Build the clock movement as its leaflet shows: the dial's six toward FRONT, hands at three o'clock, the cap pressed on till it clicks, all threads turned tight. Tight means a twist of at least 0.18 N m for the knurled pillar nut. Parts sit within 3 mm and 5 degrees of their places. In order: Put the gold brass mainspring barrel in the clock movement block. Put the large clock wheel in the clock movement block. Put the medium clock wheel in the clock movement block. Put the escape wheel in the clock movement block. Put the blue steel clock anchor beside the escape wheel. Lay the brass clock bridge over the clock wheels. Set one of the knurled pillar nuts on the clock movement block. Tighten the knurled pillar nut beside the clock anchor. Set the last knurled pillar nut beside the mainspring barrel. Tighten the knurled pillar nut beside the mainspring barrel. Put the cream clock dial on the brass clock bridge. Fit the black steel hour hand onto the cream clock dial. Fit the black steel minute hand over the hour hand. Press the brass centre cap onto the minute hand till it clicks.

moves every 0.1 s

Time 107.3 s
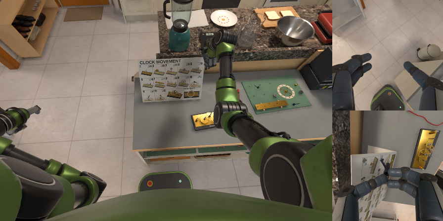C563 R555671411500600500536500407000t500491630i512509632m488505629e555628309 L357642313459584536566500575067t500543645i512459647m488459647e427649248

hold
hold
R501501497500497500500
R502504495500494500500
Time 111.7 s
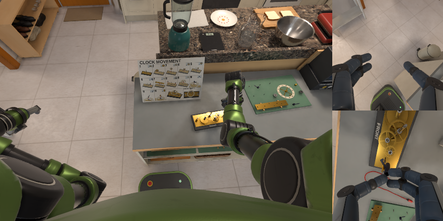C563 R592715360500600500449500586000t500491630i512510631m488504629e561638294 L356642314459584536566500575067t500543645i512459647m488459647e427649249

R500505492
R500503496498500499500
hold
R500500499500500499500
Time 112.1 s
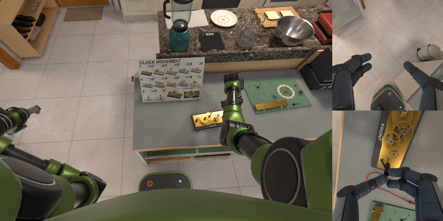C563 R592716359501600498448503586000t500491630i512510631m488504629e561638294 L356642313459584536566500575067t500543645i512459647m488459647e427649248

hold
hold
hold
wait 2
R500500500
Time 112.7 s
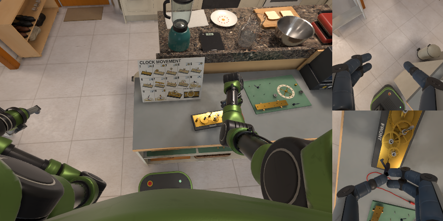C563 R591716359502600498448503586000t500491630i512510631m488504629e561638294 L356642313459584536566500575067t500543645i512459647m488459647e427649249

hold
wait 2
R501500499500501500500
R501500499499501499500
R501500498499502498500
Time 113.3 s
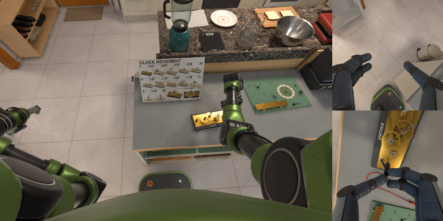C563 R592716359502600498449503586000t500491630i512510631m488504629e561638295 L356642313459584536566500575067t500543645i512459647m488459647e427649249

R501500499499502497500
hold
R500500499
R500502498
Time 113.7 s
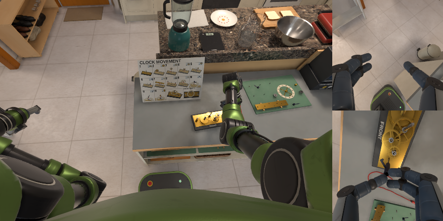C563 R592717359505600496451506587000t500491630i512510631m488504629e561637296 L356642313459584536566500575067t500543645i512459647m488459647e427649248

R500504498
R500505499
R500504499
R500503499
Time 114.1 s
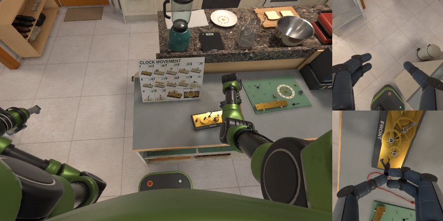C563 R592718359505600496451506587000t500491630i512510631m488504629e561637296 L356642313459584536566500575067t500543645i512459647m488459647e427649249

R500502499
hold
hold
hold
R501504499
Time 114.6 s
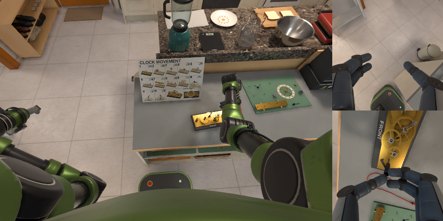C563 R592719359505600496451506587000t500491630i512510631m488504629e561637297 L356642313459584536566500575067t500543645i512459647m488459647e427649249

R500510499499500500500
R500516499
R500519499
R500520499
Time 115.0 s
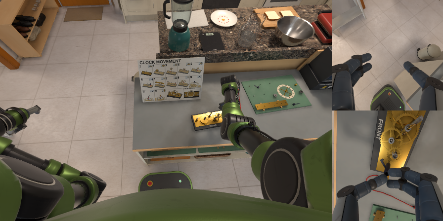C563 R592724359505600495451507587000t500491630i512510631m488504629e562634300 L356642313459584536566500575067t500543645i512459647m488459647e427649249

R500518499t500505498
R500514499t500505497m500499500
R500510499t500506496i500493496
R500506498t500505497i500494496
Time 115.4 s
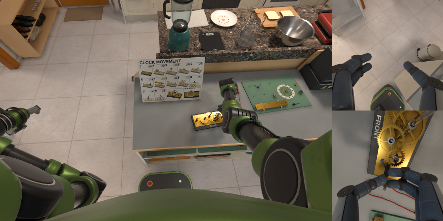C563 R592730359505600495451507587000t500491630i512510632m488504629e563631305 L356642313459584536566500575067t500543645i512459647m488459647e427649248

Rt500503498i500495497m500501500
Ri500494497m500501500
Rt500504498
Rt500505497i500493496m500499500
Rt500504498i500494497
Rt500501499i500498499m500499500
Rt500499500i500501500m500501500
Rt500497500i500502500m500503500
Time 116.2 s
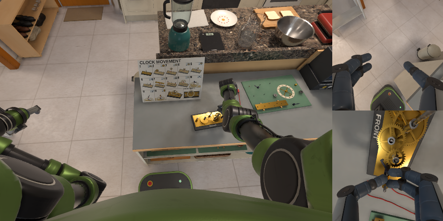C563 R592731359505600495451507587000t500491629i512510631m488504629e563630305 L356642314459584536566500575067t500543645i512459647m488459647e427649249

Rt500496500i500504500m500505500
Rt500495500i500505500m500506500
Rt500492500i500507500m500510501
Ri500505499m500509501
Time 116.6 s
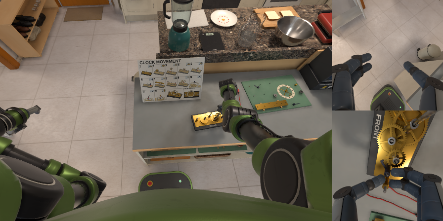C563 R592731359505600495451507587010t500486629i512515631m488510629e563630305 L356642313459584536566500575067t500543645i512459647m488459647e427649248

Ri500503499m500507501
Rm500504501
R500498499
R501493500
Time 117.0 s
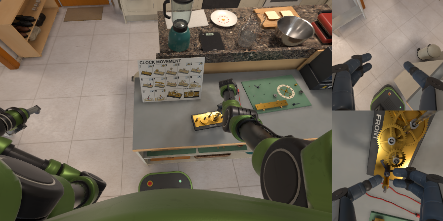C563 R592731359505600495451507587019t500481629i512518630m488517630e563630305 L356642313459584536566500575067t500543645i512459647m488459647e427649248

R501488499
R500483499
R500482498
R500486498
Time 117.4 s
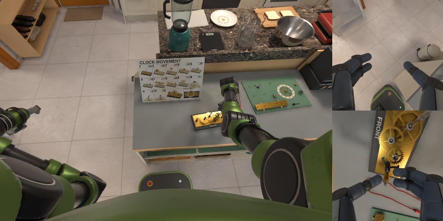C563 R592726359505600495451506587019t500481629i512518630m488517630e562634301 L356642313459584536566500575067t500543645i512459647m488459647e427649248

R500493498
hold
hold
R500497499504500499500t500495500i500504500m500505500
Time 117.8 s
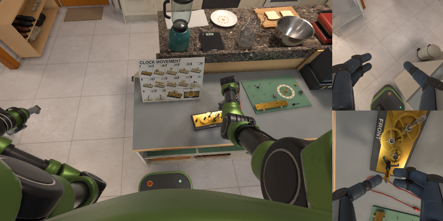C563 R592724359505600495451507587019t500481629i512518630m488517630e562634300 L356642314459584536566500575067t500543645i512459647m488459647e427649249

R500493499508500498500t500487500i500512500m500513500
R500492497514500497500t500485502i500515502m500516502
R500491496518500495500
R500492495522499494500t500494502i500507502
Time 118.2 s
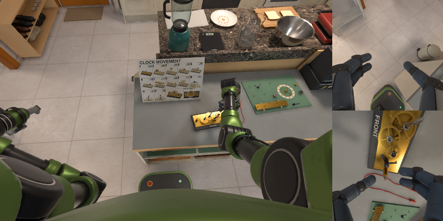C563 R592722359508600506451498587043t500469630i512529631m488529631e559641288 L356642313459584536566500575067t500543645i512459647m488459647e427649248

R499492496524499494500
R499492497524499494500
R500493497521499495500
R500494498517499496500
